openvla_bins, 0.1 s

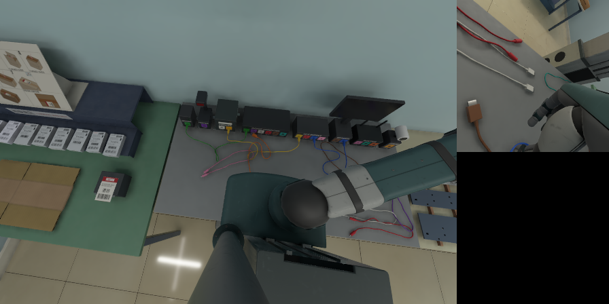R 623 126 820, -12 3 99, -69 72 -10, 19, tips 15 23 124, 15 71 126, 6 43 74. Base. Head 9 69. Camera 903, 0 -36 -93

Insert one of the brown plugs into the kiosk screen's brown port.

135 133 129 118 133 142 50 128 128 128 128 128 128 128 128 128 128 128 128 128 128
